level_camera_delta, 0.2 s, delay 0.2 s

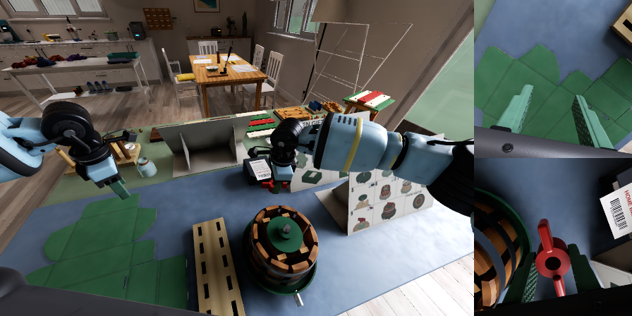R 129 436 339, 0 100 1, 0 -1 100, 37. L -328 367 276, 1 100 1, 63 0 -78, 50. Base. Camera 587, 0 67 74, 100 0 0

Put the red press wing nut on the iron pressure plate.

R501443409500481500486 L500500499 B500500500
